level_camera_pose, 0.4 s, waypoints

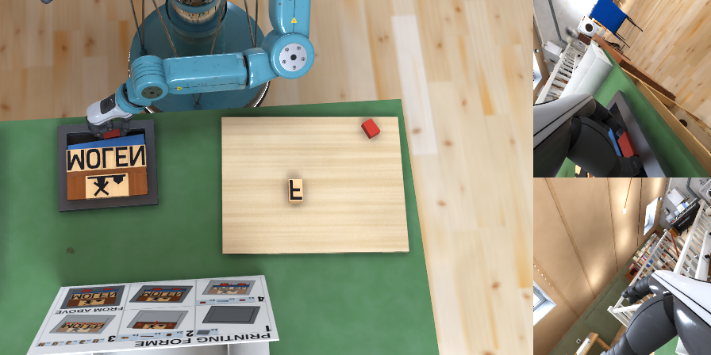R -329 962 545, 43 -1 -90, -90 -1 -43, 96, tips 15 -12 123, 21 106 124, 4 106 125. L -249 1470 539, 3 97 -22, 99 0 15, 19, tips 15 -23 124, 15 -69 125, 7 -45 63. Base. Camera 1492, 6 96 29, 100 -6 0
R418741386543499410410499457096t500500500i500500500m500500500 L438867385503597478599500515019t500500500i500500500m500500500 B500500500

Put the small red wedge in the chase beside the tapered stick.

L442867385503598478599501516004t501488498i502512497 B500499500
